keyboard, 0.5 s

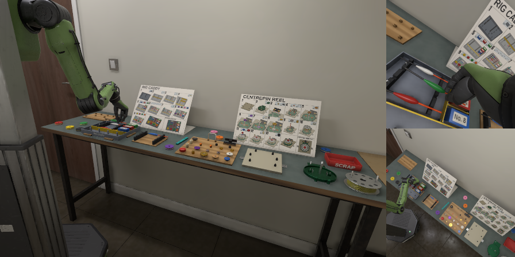R -450 384 1239, -8 98 -16, 47 18 87, 0, tips 15 38 125, 24 53 125, 6 54 125, -10 41 60. Base. Camera 455, 1 32 95, 100 -3 0

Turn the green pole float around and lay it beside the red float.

> d1 s1 B -35 -3 9.8
